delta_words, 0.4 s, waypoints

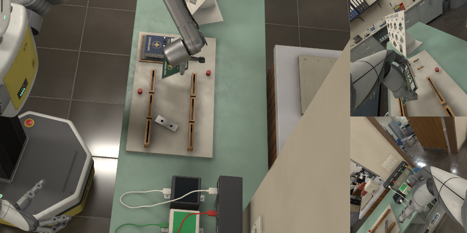R -235 1426 466, 69 37 63, 57 26 -78, 104, tips 9 -10 133, 25 112 135, 7 113 135, -11 113 131. L 149 1641 1086, 11 99 -1, -6 0 -100, 82, tips 11 -2 134, 25 -99 135, 7 -101 136, -11 -47 61. Base. Camera 1799, 6 89 46, 100 -7 0

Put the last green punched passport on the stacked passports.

R right 0 tipaway 0 L left 16 down 24 away 55 tipaway 1 tipleft 17 close 14t499486500i499505501m500506500r500500500 B500500500
